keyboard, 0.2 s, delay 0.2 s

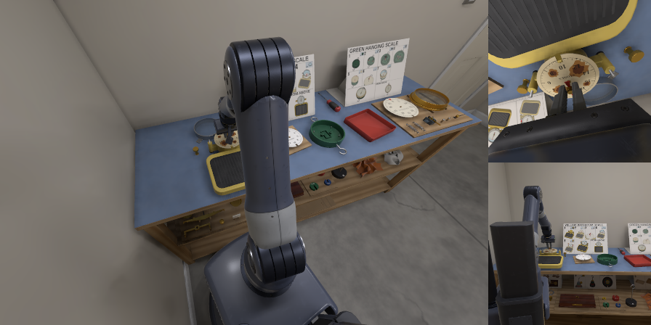R -71 582 610, -12 92 38, -94 2 -33, 13. Base. Camera 675, 0 79 61, 100 0 0

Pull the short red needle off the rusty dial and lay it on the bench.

> a22 r3 s15 i2 e2 x13
